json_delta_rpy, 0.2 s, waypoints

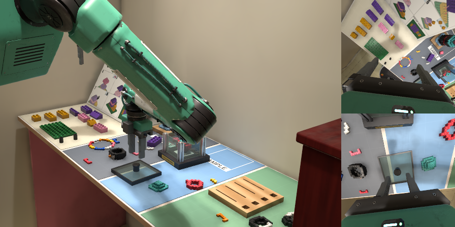R 454 -132 82, -1 0 -100, -27 -96 0, 45. L 659 241 291, 0 0 -100, 29 -96 0, 110. Base. Camera -616 -992 709, 78 53 -34, 57 -82 2

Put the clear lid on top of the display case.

{"right": {"position": {"x": 0.6, "y": -0.2, "z": -5.9}, "rotation": {"roll": 0.1, "pitch": 0.0, "yaw": 0.0}}, "left": {"position": {"x": 0.0, "y": -0.3, "z": 0.1}}, "base": {"forward": 0.1, "left": 0.1, "turn_left": 0.0}}
